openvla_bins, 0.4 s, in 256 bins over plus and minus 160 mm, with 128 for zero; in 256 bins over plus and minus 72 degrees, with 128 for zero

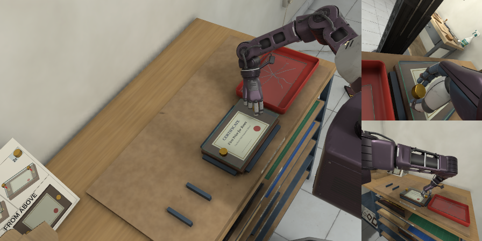R 262 -44 1308, 14 63 77, 4 77 -64, 34, tips 13 16 105, 20 62 105, 5 63 106, -8 34 53, -18 33 47. Base. Camera 1089, -15 -62 -77

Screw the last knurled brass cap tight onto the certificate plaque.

128 128 128 115 77 64 108 128 128 128 128 128 128 128 128 128 128 128 128 129 128 129 128 128 128
